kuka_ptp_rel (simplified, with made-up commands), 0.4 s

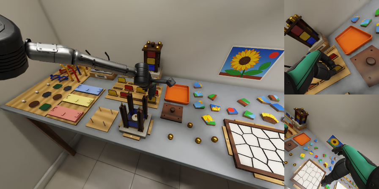R joints 128 80 -66 109 -87 105 -151, 409 -364 418, 1 0 -100, 100 -1 1, 96, tips 15 -12 123, 21 106 124, 4 106 125, -13 107 122, -28 104 102. L joints 118 24 -125 97 63 -48 80, 586 41 54, 0 1 -100, -99 15 0, 1, tips 15 -36 124, 24 -53 126, 7 -52 126, -10 -41 65, -21 -39 59. Torso joints 208. Base. Head 9 33. Camera 162 13 461, 72 13 -68, 15 -99 -3

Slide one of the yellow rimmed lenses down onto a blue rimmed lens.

R: PTP_REL {A1 0.08, A2 -0.19, A3 0.06, A4 -0.09, A5 -0.03, A6 0.14, A7 0.07}
L: PTP_REL {A1 10.45, A2 6.48, A3 1.94, A4 9.65, A5 7.84, A6 -5.07, A7 -3.80}
L: GRIP(0.3)
L: SET_thumb({thumb_x 0.3, thumb_y -4.2, thumb_z -1.6})
L: SET_index({index_x 0.0, index_y 2.1, index_z -0.7})
L: SET_middle({middle_x 0.0, middle_y 1.0, middle_z -0.6})
L: SET_ring({ring_x 0.0, ring_y 0.0, ring_z -2.8})
L: SET_little({little_x 0.6, little_y -0.5, little_z -2.3})
